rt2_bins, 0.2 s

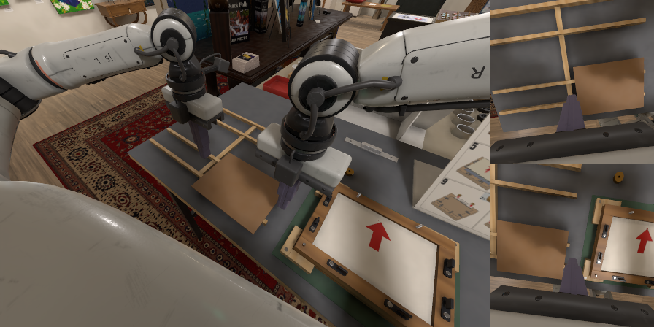R 341 41 75, -1 -1 -100, -20 -98 1, 0. L 388 274 75, -1 -1 -100, -20 -98 1, 0. Base. Camera 139 34 421, 58 28 -77, 44 -90 0

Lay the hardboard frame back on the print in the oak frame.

0 128 130 122 129 127 128 255 128 130 122 128 128 128 255 128 128 128
